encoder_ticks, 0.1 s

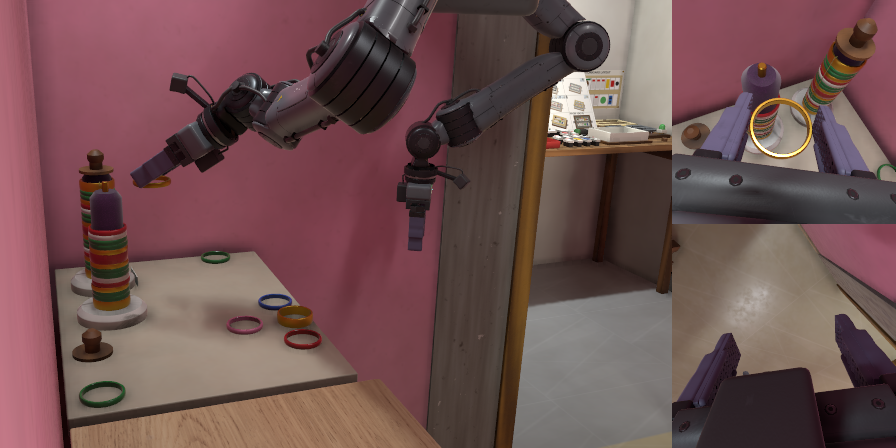R joints -55 9 -12 118 10 -63 6, 80 -215 39, 0 0 -100, 0 -100 0, 94. L joints 18 51 -67 118 32 -55 -133, 491 199 244, 82 -3 -58, -3 -100 0, 58. Torso joints 615. Base. Camera 28 1309 519, 14 -95 -29, -99 -15 3
1425,2155,1907,3392,2166,1336,2111,94,2256,2624,1283,3394,2408,1423,530,58,615,0,0,2048

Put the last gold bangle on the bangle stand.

1424,2155,1907,3393,2166,1335,2111,94,2282,2629,1361,3377,2255,1399,634,54,615,0,0,2048
